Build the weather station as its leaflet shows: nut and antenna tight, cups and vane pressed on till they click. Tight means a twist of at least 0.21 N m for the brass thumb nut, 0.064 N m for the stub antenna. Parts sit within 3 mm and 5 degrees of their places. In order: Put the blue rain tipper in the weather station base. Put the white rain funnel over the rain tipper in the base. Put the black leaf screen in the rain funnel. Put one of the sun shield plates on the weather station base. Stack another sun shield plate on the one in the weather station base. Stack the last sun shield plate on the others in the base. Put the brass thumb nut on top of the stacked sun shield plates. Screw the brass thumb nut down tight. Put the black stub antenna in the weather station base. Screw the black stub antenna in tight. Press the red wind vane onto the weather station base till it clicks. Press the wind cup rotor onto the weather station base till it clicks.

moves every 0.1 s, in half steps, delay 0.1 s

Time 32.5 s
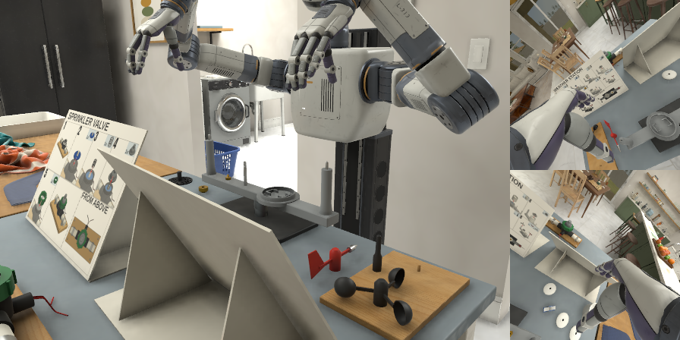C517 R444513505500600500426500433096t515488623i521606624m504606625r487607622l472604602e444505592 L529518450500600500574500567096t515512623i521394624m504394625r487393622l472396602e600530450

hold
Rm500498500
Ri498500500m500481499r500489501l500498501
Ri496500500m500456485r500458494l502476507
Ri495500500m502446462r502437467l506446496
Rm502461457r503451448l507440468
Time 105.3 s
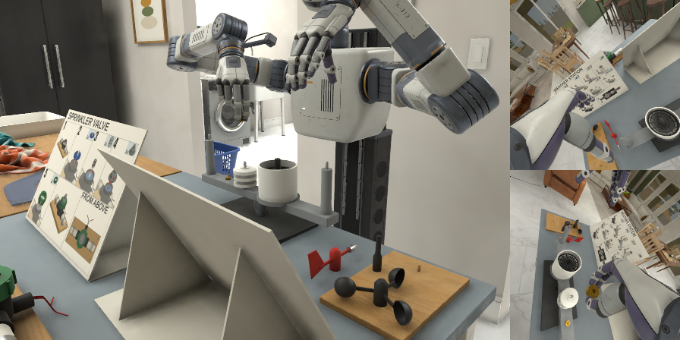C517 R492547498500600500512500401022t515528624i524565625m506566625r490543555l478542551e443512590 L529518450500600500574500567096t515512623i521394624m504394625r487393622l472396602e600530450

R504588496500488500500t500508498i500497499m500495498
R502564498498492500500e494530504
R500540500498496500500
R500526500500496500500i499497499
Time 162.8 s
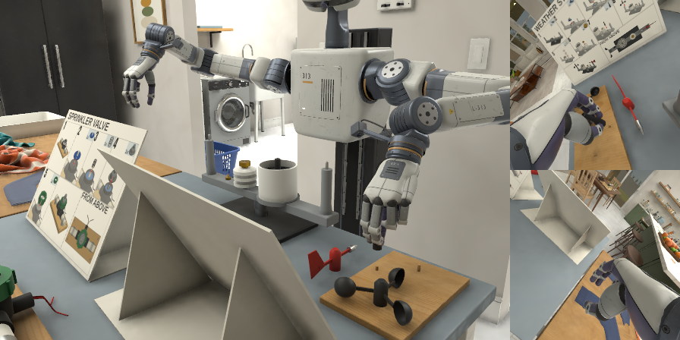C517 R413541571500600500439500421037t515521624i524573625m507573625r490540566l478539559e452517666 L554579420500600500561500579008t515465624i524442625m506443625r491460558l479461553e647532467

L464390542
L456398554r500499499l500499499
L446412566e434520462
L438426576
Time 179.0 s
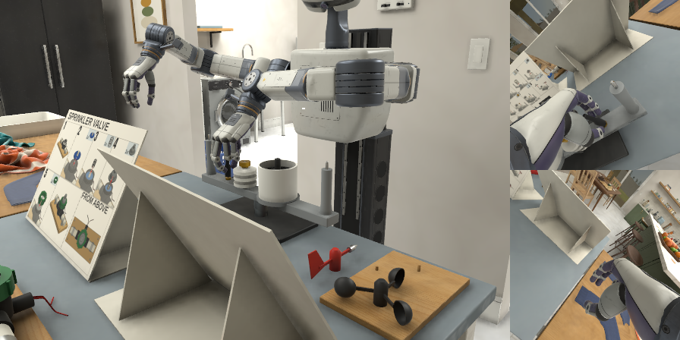C517 R413541571500600500439500421037t515521624i524573625m507573625r490540566l478539559e452517666 L481576510499600501557500582022t515472625i524435625m507435625r490460565l478461559e546519468

L500500500498398498500t500494500i500505500m500505500e434418578
L500498500498434498500e460446554
L502498500498474498500t500494500i500505500m500505500e484466528
L502498498500504498500i500504500m500505500e502472508
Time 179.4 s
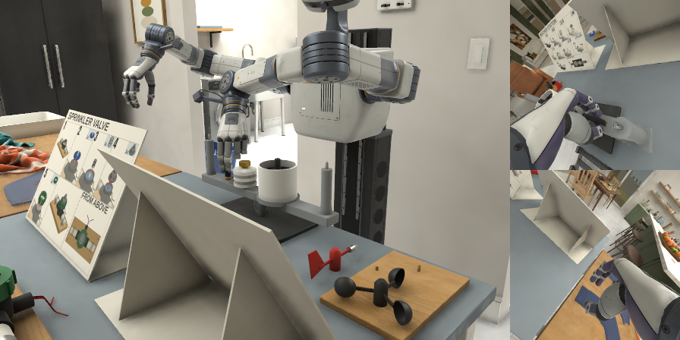C517 R413542571500600500439500421037t515521624i524573625m507573625r490540566l478539559e452517666 L481577510499600500502500600013t515466625i524439625m507439625r490460566l478461559e537507479

L502500498500542498500t500496498i499502499m500501499e522478486
L500500500500582500500t501491496i499503498m499502498r500500498l501500498
L502500500500610500500t501487495i499504498m499503498r500500497
L502498498500618500500i499505498m500504498r500500497l501500497
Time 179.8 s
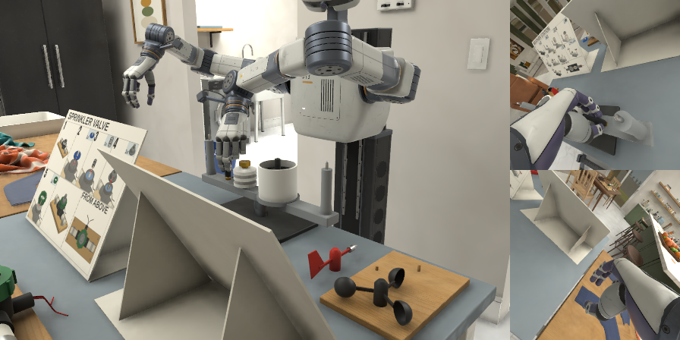C517 R413542571500600500439500421037t515521624i524573625m507573625r490540566l478539559e452517666 L481577510500600500535500594009t516464624i524441625m506440625r490460565l479461558e545504473

L500498498500622500500r500500497
L500498498502620502500r500500497l500500498e600514436
L500498498502616502500t500489497r500500497l500500498
L500498500502606502500r500500497l500500498
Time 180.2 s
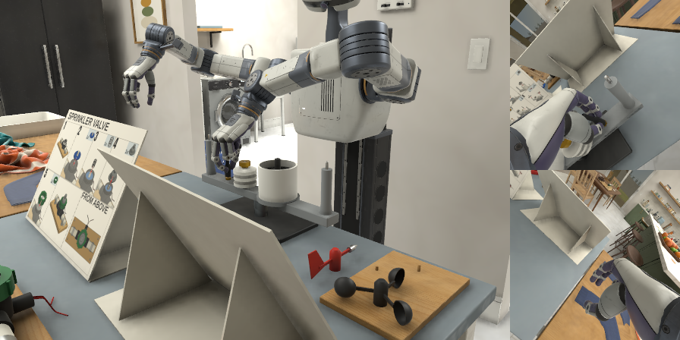C517 R413542571500600500439500421037t515521624i524573625m507573625r490540566l478539559e452517666 L482577510500600500592500540008t516464624i523441625m506441624r490460561l479461556e563506461

L498498500502598502500
L498498500502588500500r500499497l500499498
L498498500502582502500e522512490
L498498502500576502500
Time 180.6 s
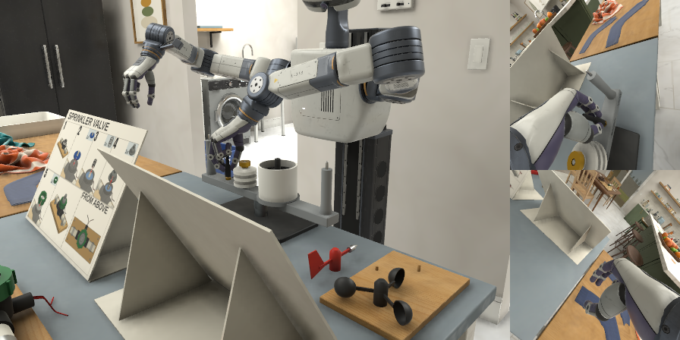C517 R413541571500600500439500421037t515521624i524573625m507573625r490540566l478539559e452517666 L482577510501600500598499478008t515464624i523441625m506440624r490460558l479460553e571509457

L496498502500578502500r500499499l500499498e502566486
L496498502500580502500e490602488
L498498502502586500500e474622496
L498498502500598500500t499488496i500503499r499498499l500499500e452602514
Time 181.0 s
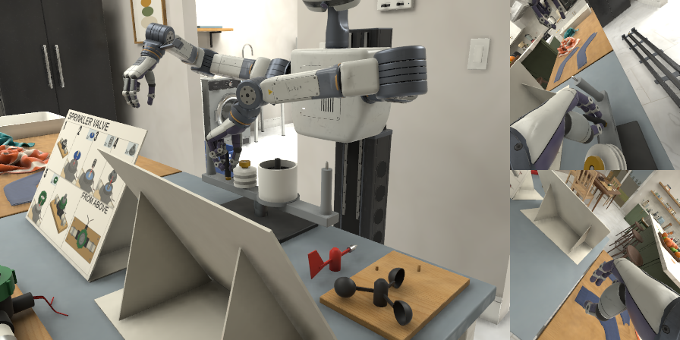C517 R413542571500600500439500421037t515521624i524573625m507573625r490540566l478539559e452517666 L482577510500600500574500433009t516465624i523442624m506441624r490459557l478459551e569525455

L498500502500604500500t499491497m500502499r500499499
L498498504500580500500t500497499i500501500m500501500r500501500l501500500
L500498504500534500500t500501500i499499500m500499500l500501500
L500500504500470498500t500503500i500496500m500496500
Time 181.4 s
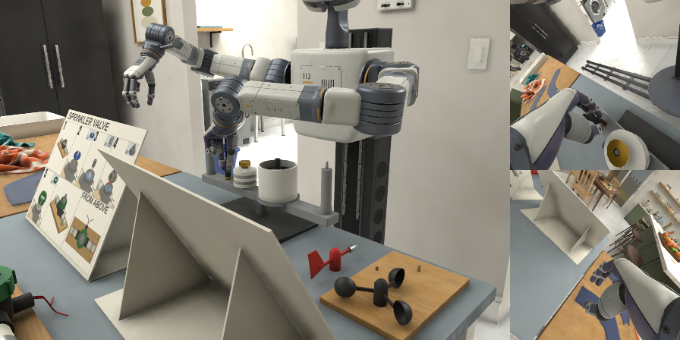C517 R413542571500600500439500421037t515521624i524573625m507573625r490540566l478539559e452517666 L481577510500600501526501403010t516466625i524441625m506441624r490459556l478458551e561534459

L502500502500418498500t499503500i500495500m500495500e554478476
L502500500500398498500i500497500m500497500e560450474
L502498500500400500500
L502500500500408500500t500502499r500500503l501501502e530440492
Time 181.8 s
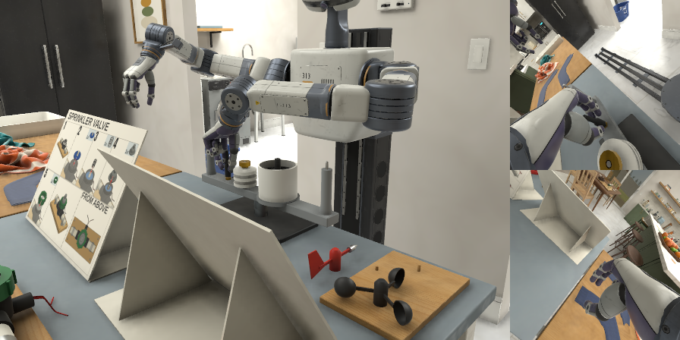C517 R413541571500600500439500421037t515521624i524573625m507573625r490540566l478539559e452516666 L481577510500600500569500427018t515470625i523437624m506436624r490459556l478459551e570527455

L502502502500412500500t500502500i500499501m500499501r500501504l501502505e514464498
L500500500500412500500i500498501r500500507l500500504e502488500
L500498500500408500500r500500505l500500502
L500500500500400500500m500499500r500500504l500500502
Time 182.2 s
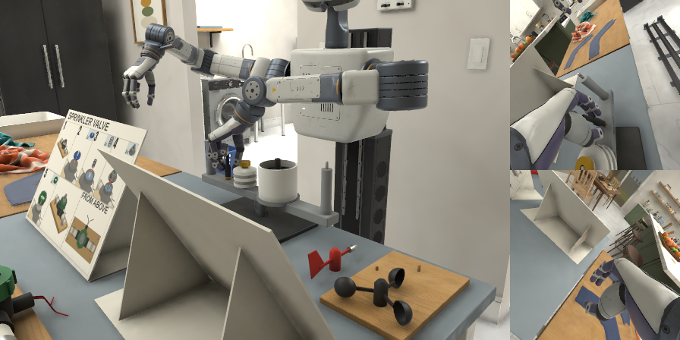C517 R413542571500600500439500421037t515521624i524573625m507573625r490540566l478539559e452517666 L482577510500600500597500478021t515472625i523436625m506435625r490460562l478460555e571523455

L498500502500394500500
L498500502498386500500r500500502
L498500500498380500500l501500502e402490550
L498500500498376498500
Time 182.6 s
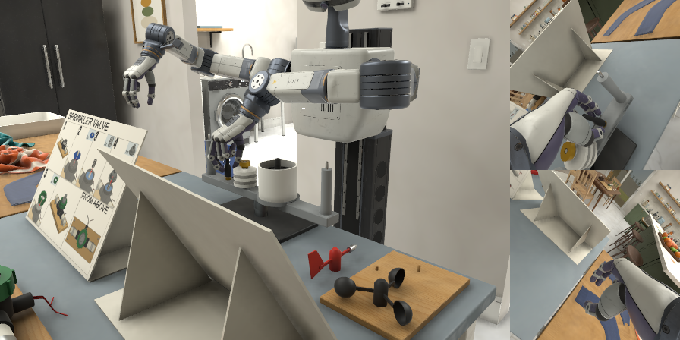C517 R413542571500600500439500421037t515521624i524573625m507573625r490540566l478539559e452517666 L482577510499600501589500546022t515472625i523435625m506435625r490460565l478460557e558522460

L500500502500376498500e396474572
L500500502500378496500l500500501e406442580
L502500500498390498500e424416582
L502500500496430498500
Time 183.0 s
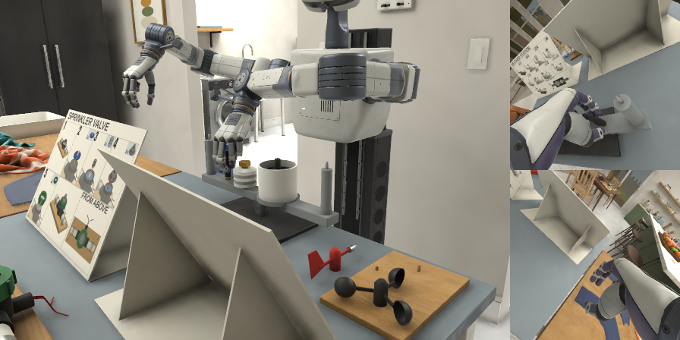C517 R413541571500600500439500421037t515521624i524573625m507573625r490540566l478539559e452517666 L481577510499600501527499596022t515472625i523435625m506435625r490460566l479460559e540513474

L502498500498470498500
hold
hold
L500502502500494498500t500497500i500502500m500502500e494488510
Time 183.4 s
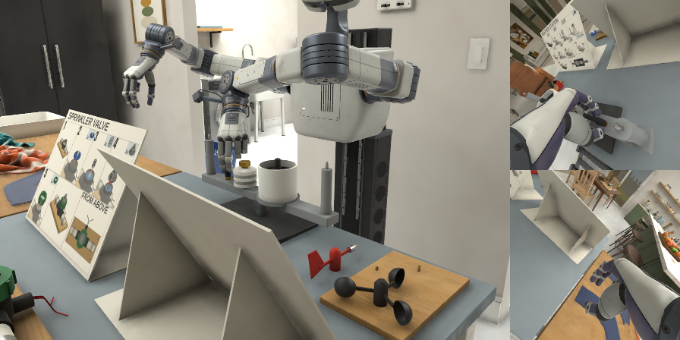C517 R413542571500600500439500421037t515521624i524573625m507573625r490540566l478539559e452517666 L481576510499600500506500600022t515472625i523435625m506435625r490460566l479460559e538510477

L498500502500488498500t500494500i500505500m500505500e492482514
L498500502500498500500t500494500e498472512
L500500500500518500500t500494500i500505500m500505500e510476498
L502500498500558500500t500499500i500501500m500501500
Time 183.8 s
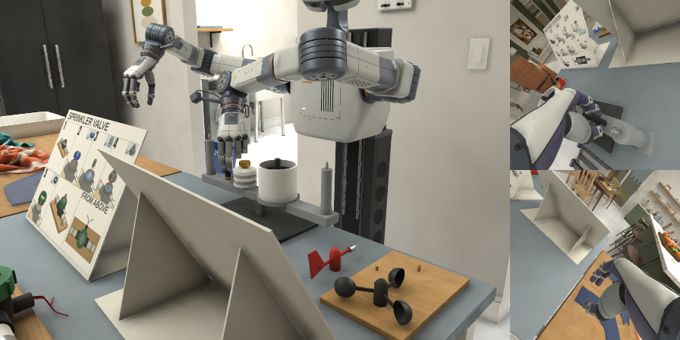C517 R413542571500600500439500421037t515521624i524573625m507573625r490540566l478539559e452517666 L481577510500600499504501600012t515466625i523439626m506439625r490460566l479460559e538506479

L502500498500592500500t500495498i500503499m500502499r500500499e558498446
L502500498500614500500t500490496i499505498m500503498r500500497l500500497
L500500500500620500500t500487496i499506498m500504498
L500498500502622502500t500489496r500500497l501500497e598504436
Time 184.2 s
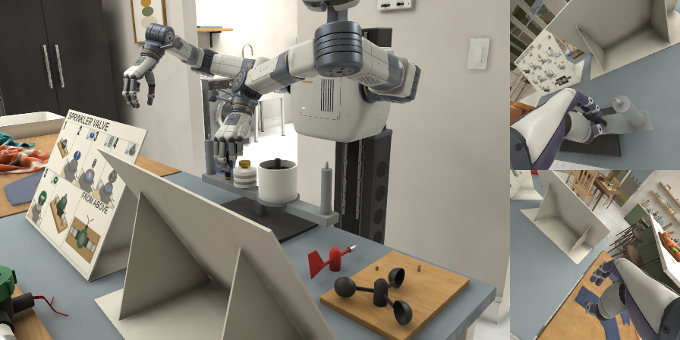C517 R413542571500600500439500421037t515521624i524573625m507573625r490540566l478539559e452517666 L481577510500600500559500580009t516465624i523441625m506441625r490460564l479460557e551506468

L500498500502620502500t500488496i499506498m499505498r500500497l501499498
L500498500502612502500r500500497l501499498
L500498500500604502500r500500497l500500498
L500498500502594502500r500500497l500500498e550508478
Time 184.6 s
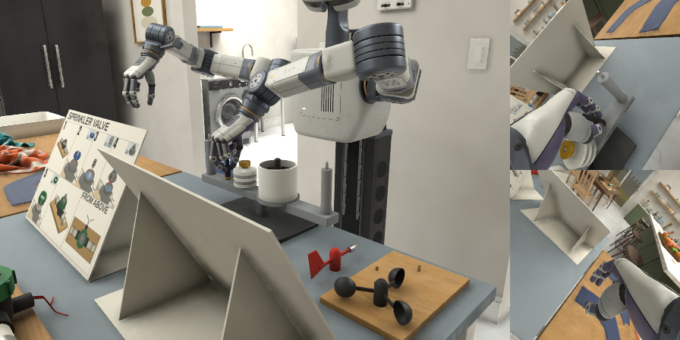C517 R413541571500600500439500421037t515521624i524573625m507573625r490540566l478539559e452517666 L482577510501600500599499516008t515464624i523441625m506441624r490460560l479460555e567508458

L498498500502586502500
L498498500502580502500r500499498l500499498
L498498500500580502500e506550488
L496498500500580502500e498586486
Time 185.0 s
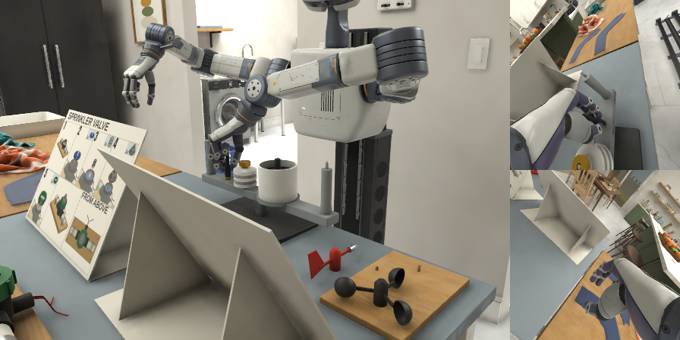C517 R413541571500600500439500421037t515521624i524573625m507573625r490540566l478539559e452517666 L482577510500600500592500461008t515464624i523442625m505441624r491459558l479459552e571512456

L498498502500584500500r499499499l500499499e484612492
Re498504498 L498498502500592500500e464616506
L498498502500606500500
L498498502500594500500t500494498i500502499m500502499
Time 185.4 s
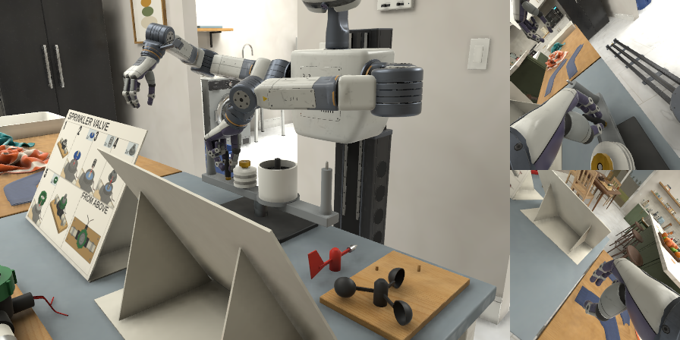C517 R413541571500600500439500421037t515521624i524573625m507573625r490540566l478539559e452518666 L482577510500600500556500417008t516465624i523442625m505442624r490459557l478458551e566532456

L498498504500562500500t499500500i500501500m500500501r501500500
L500498504500502500500t499502500i500498500m500498500
L500500502500440498500t499503500i500495500m500495500
L502500500498404498500t499502499i500494500e562460472
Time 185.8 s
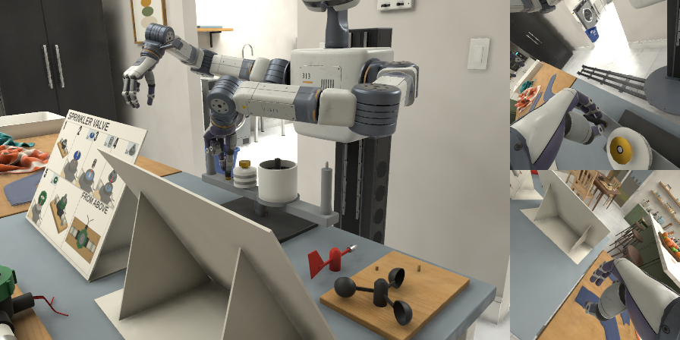C517 R413542571500600500439500421037t515521624i524573625m507573625r490540566l478539559e452518666 L481577510500600501532501405013t516469625i523441625m505441624r491459557l478458551e563534457

L502500500500398500500i500496500
L502498500500404500500t500502500r499501502l500501501e542436486
L500500502500410500500i500499500m500498500r500502503l501503503
L500500502500412500500r499501506l501502505e508478498
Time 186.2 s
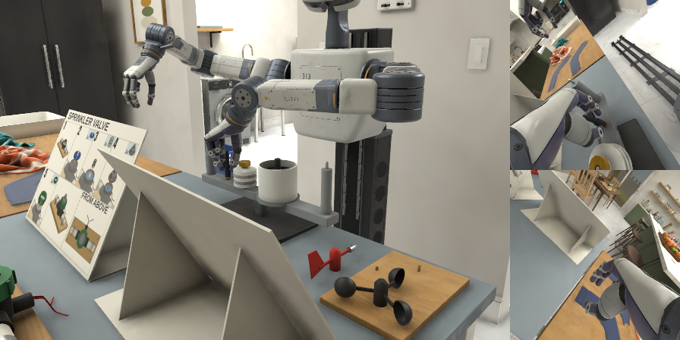C517 R413541571500600500439500421037t515521624i524573625m507573625r490540566l478539559e452518666 L481577510500600500583500444019t515471624i524436625m505437624r490459558l478459552e572523454

L500502502500410500500i500499501m501498501r500500504l500501503
L500500498500404500500l500500502
L500498498500398500500r500500502l500500502
L498500500500390500500
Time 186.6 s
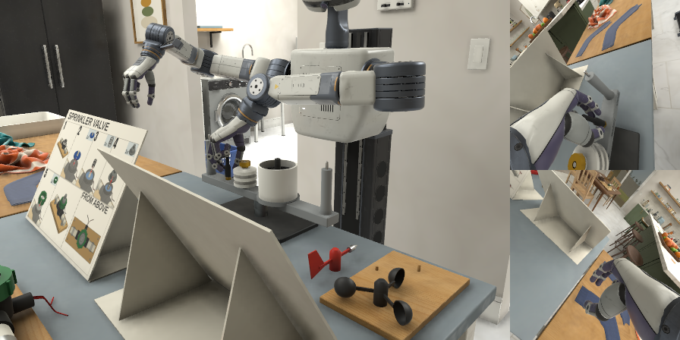C517 R413541571500600500439500421037t515521624i524573625m507573625r490540566l478539559e452518666 L482577510500600500600500502022t515471624i524435626m506435625r490460562l479461556e568522456

L498500502500382500500r500500502l500500502
L498500502498378498500r500500502l500500502e396496554
L500500502498378498500e396488564
L500500502498376498500e400454576
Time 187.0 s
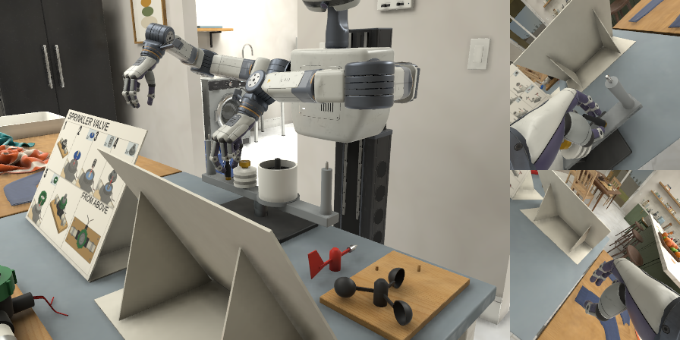C517 R413541571500600500439500421037t515521624i524573625m507573625r490540566l478539559e452517666 L481577510499600501570500571022t515472624i524435626m506435625r490460565l478461559e550521465

L500500500498378496500t500498500i500504500m500503500r500500501e412422586
L500498500498402496500t500495500i500506500m500505500e436422574
L502498500498438498500i500507500m500505500e464452548
L502500500498478498500t500495500m500505500l500500501e486464526
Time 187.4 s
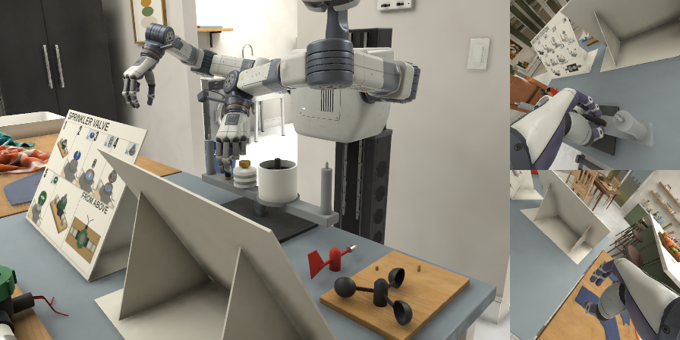C517 R413542571500600500439500421037t515521624i524573625m507573625r490540566l478539559e452518666 L481577510499600500507500600015t515468624i524439626m506438625r490460566l478461559e538510477

L502500498500508498500t500496500i500502499m500504500
L500500500500546498500t500497499i499504498m500502499r500500499l501500500e524472486
L500500500500584500500t500493497i499506498m500502498r500500497l501500498e550490456
L500500500500610500500t500492497m500502498
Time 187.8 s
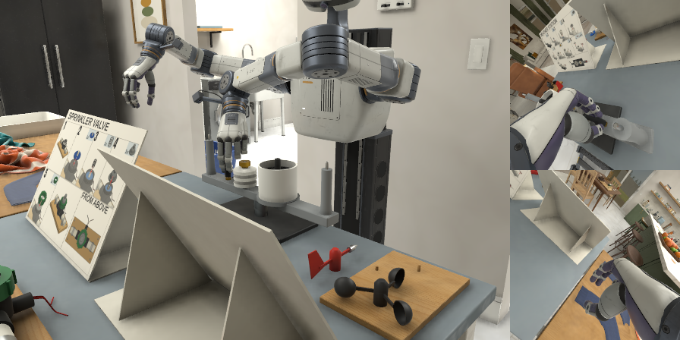C517 R413542571500600500439500421037t515521624i524573625m507573625r490540566l478539559e452518666 L481577510500600499520501598010t516466624i524441626m506441625r490460566l479461559e541505476

L502498500502620500500t500491497i499507498m500504498r500500497l501500497
L502498500502620500500t501490497m500505498r500500497
L500498500500620502500t501489497i499507498r500500497l500500498e598512438
L500498500500614502500t501488497i498508498m499505498r500500497l500500498
